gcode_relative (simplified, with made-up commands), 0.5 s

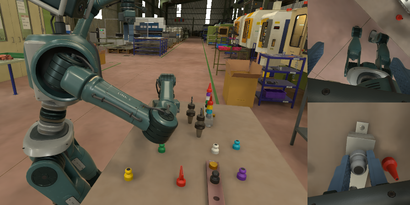R 419 -102 52, 0 0 -100, -99 15 0, 27. L 314 160 416, 0 0 -100, 0 -100 0, 110. Base. Camera 108 -860 457, 30 89 -34, 95 -31 2

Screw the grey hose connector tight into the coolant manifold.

T1 G91 G1 X0.4 Y0.0 Z-0.2 A0.6 B0.2 C40.8 S36.6
